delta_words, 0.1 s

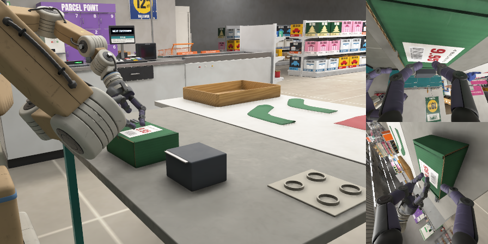R -183 226 923, 40 46 79, -52 82 -22, 59, tips 0 -38 146, 0 37 147. L -150 255 1012, 47 76 -44, 70 -2 72, 19, tips 0 18 147, 0 -17 147. Base. Camera 358, -1 24 97, 100 3 0

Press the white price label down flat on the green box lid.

R right 12 up 7 near 12 tipnear 1 cw 1 tipleft 8 open 1t500500500i500500500 L left 7 down 8 near 7 tipaway 0 close 1t500499500i500500500 B500500500
